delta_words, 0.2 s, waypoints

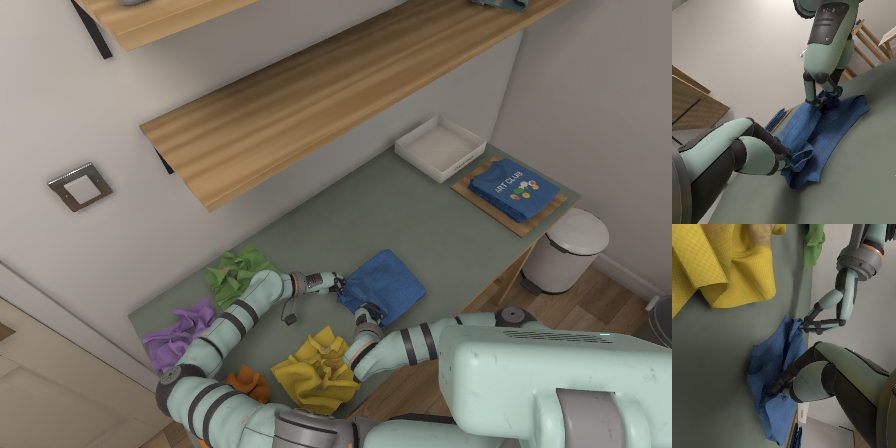R 47 904 410, 58 72 38, -55 0 84, 0, tips 6 43 102, 17 35 103, 4 54 105. L -52 905 494, 45 88 17, -82 48 -31, 0, tips 10 -45 102, 18 -40 105, 2 -44 107. Base. Camera 1720, -5 78 62, 100 7 0

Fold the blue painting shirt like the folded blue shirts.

R down 1 near 1t511528482i497483489m500487495 L left 5 down 1 near 2 tipleft 1 open 1t507473482i497522487m502514491 B500500500
